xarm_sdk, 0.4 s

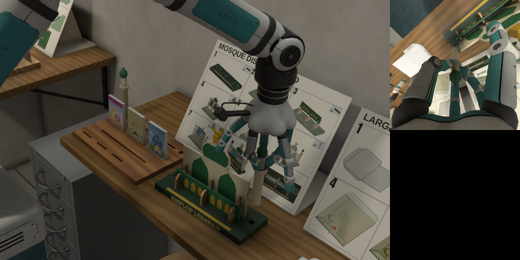R 595 -219 190, -1 1 -100, 100 5 -1, 11, tips 0 -15 146, 89 -29 145, 8 11 146, -7 10 146, -89 -29 145. Base. Camera -108 -725 811, 59 59 -54, 73 -69 4
arm.set_servo_cartesian([595.4, -219.0, 190.2, -179.2, -0.4, 93.0])
arm.set_gripper_position(61)
arm.move_thumb(0.0, -14.7, 146.4)
arm.move_index(89.0, -29.0, 145.0)
arm.move_middle(8.3, 11.4, 146.5)
arm.move_ring(-7.4, 9.7, 146.4)
arm.move_little(-89.1, -28.9, 145.3)
base.move(0.0, 0.0, 0.0)

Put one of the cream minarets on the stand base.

arm.set_servo_cartesian([595.6, -218.2, 148.9, -179.3, -0.3, 93.0])
arm.set_gripper_position(0)
arm.move_thumb(0.0, -4.9, 141.2)
arm.move_index(89.4, -29.2, 145.1)
arm.move_middle(3.2, 3.9, 142.1)
arm.move_ring(-1.8, 2.4, 141.5)
arm.move_little(-89.5, -29.3, 145.1)
base.move(-0.1, -0.1, 0.0)
